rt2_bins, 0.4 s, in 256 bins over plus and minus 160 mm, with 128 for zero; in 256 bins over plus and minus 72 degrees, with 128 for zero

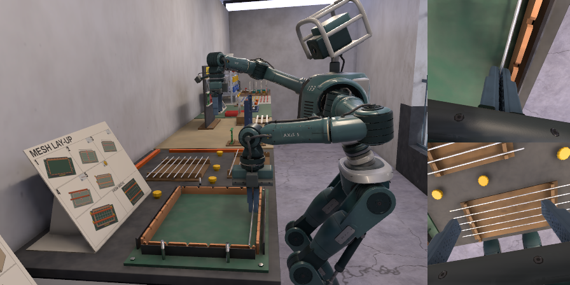R 495 -24 248, 0 0 -100, 0 -100 0, 110. L 324 494 36, 0 0 -100, -100 0 0, 3. Base. Camera 272 1407 436, 17 -96 -22, -99 -16 -5

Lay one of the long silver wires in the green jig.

0 128 128 128 128 128 128 0 127 128 118 128 128 128 255 128 128 128
